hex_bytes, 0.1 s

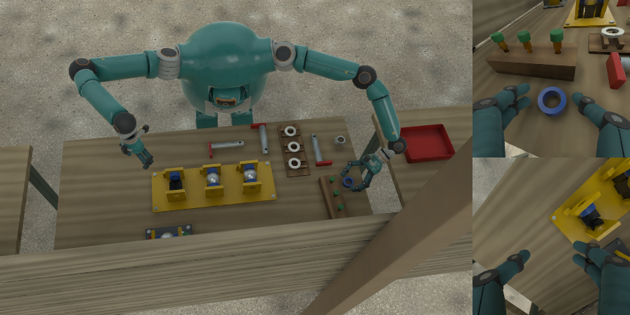R -335 1357 754, -1 100 1, 84 1 -55, 66, tips 0 -42 146, 12 41 147, -12 41 147. L 500 1535 759, -72 57 -39, -36 17 92, 65, tips 0 42 146, 12 -41 146, -12 -41 147. Base. Camera 1558, 2 87 49, 100 -2 0

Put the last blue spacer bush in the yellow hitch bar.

8008008008008008007838008008008008008008008008008008008008008008009DB8007AB800800800800800849806800800800
